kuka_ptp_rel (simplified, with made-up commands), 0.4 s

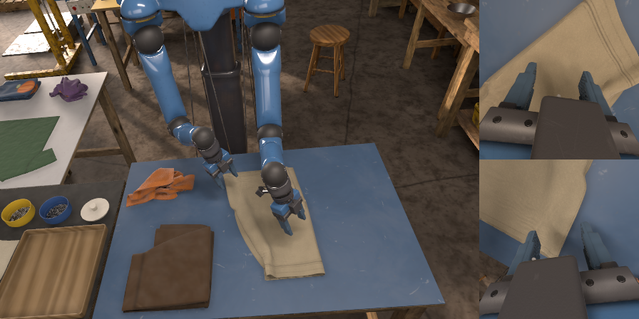R joints -35 13 111 14 -115 -3, 404 76 914, -1 26 -96, 72 -67 -19, 60. L joints 5 25 93 -17 -108 41, 593 325 917, 13 30 -95, 80 -59 -8, 63. Torso joints 661. Base. Camera 1267 293 1911, -69 -13 -71, -10 99 -8

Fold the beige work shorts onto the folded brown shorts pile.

R: PTP_REL {A1 0.02, A2 4.11, A3 -6.15, A4 -0.82, A5 0.80, A6 -14.77}
R: GRIP(63.7)
L: PTP_REL {A1 0.77, A2 -3.72, A3 5.38, A4 -0.90, A5 -3.91, A6 10.23}
L: GRIP(63.7)
